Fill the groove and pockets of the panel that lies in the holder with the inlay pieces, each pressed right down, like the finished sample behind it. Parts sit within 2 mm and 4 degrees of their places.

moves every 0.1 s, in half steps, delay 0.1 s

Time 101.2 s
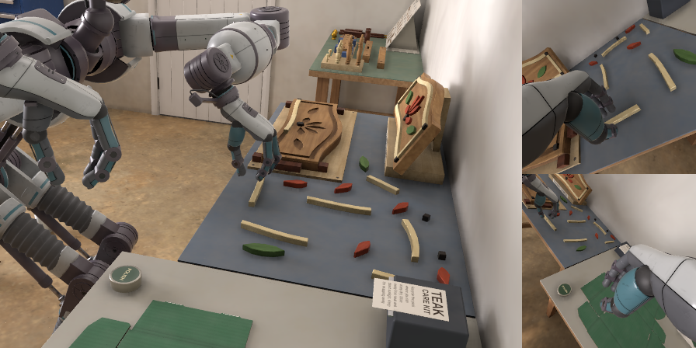C526 R437586413500600500598500522023t521536653i533580655m509580654e324597422 L498639532500600500402500520025t521465653i534419655m509419655e508578647

L500500500500502500500
hold
hold
hold
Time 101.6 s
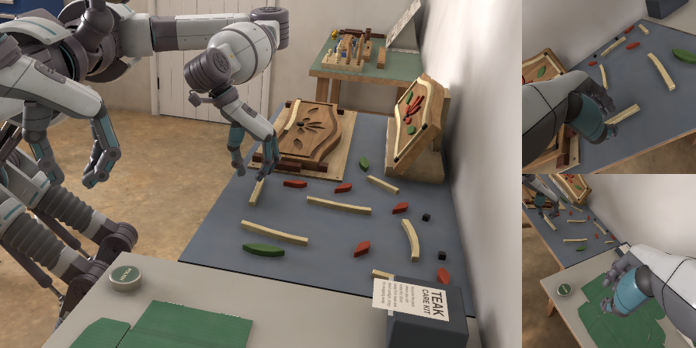C526 R437586413500600500598500522023t521536653i533580655m509580654e323597422 L498639532500600500402500521025t521465653i534419655m509419655e508578648

hold
L515514489
L526528480500498500500t500498500i500502500m500502500
L523538485t500496500i500501500
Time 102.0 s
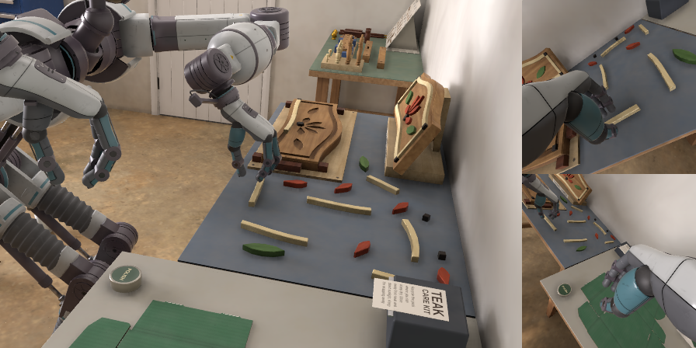C526 R437586414500600500598500522023t521536653i533580655m509580654e324596422 L499640531500600500402500521025t521465653i534419655m509419655e509579647

L512536492t500493499i500503500m500503499e503516497
L504532498t500499500i500501500m500501500
L500524500
hold
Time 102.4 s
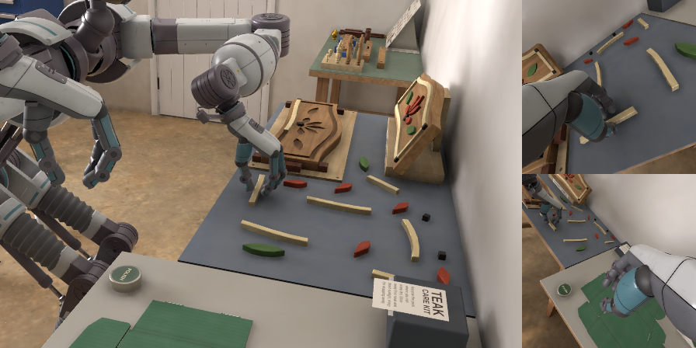C526 R437586413500600500598500522023t521536653i533580655m509580654e324597422 L502647529499600500402499520018t522460653i534422655m509422654e509583645

L500504500
Lt500497500i500503500m500504500
Lt500496500i500505500m500505500
Lt500496500i500505500m500505500
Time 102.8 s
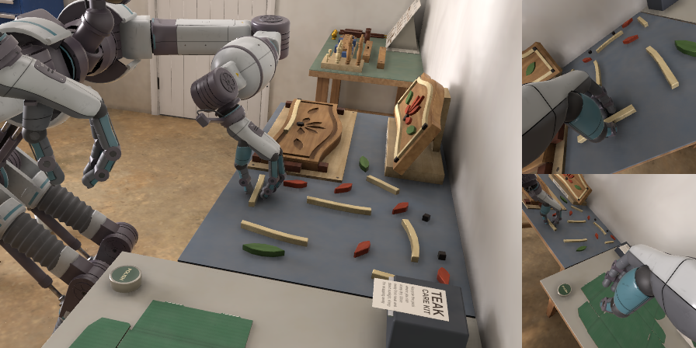C526 R437586413500600500598500522023t521536653i533580655m509580654e324597422 L502649529499600500402500520017t521461653i534423655m509423655e509584645

Lt500495500i500505500m500505500
Lt500494500i500505500m500505500
Lt500499500i500505500m500501500
Lt500496499i500501500m500502499
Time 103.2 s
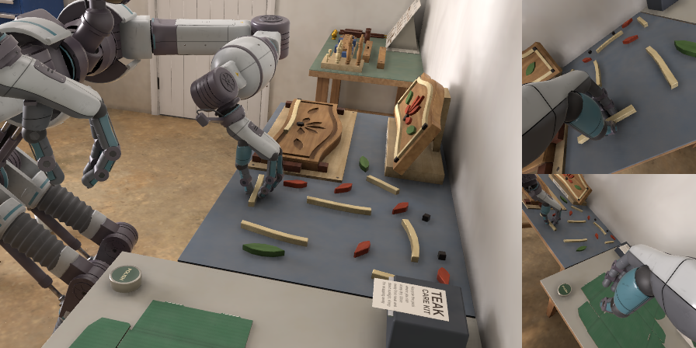C526 R437586413500600500598500522023t521536653i533580655m509580654e324597422 L502648529499600500402499520011t521459654i534428655m509428655e509584645

Lt501492498i499502499m500503498
Lt501490497i499502498m500504498
hold
Lt501490497i499504498m500504498
L502500501i499505499
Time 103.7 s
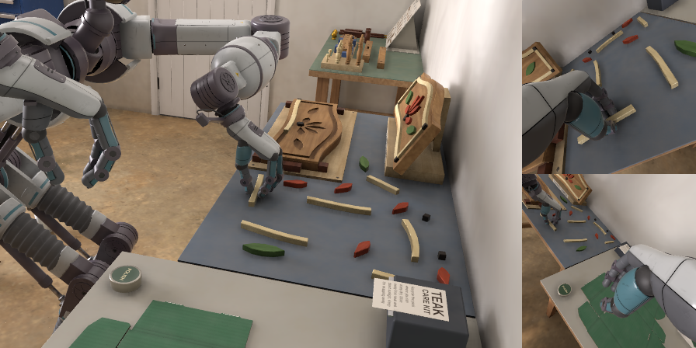C526 R437586413500600500598500522023t521536653i533580655m509580654e324597422 L502649529499600500402499520010t521458654i534428654m509429655e509584645

hold
hold
hold
L501494498
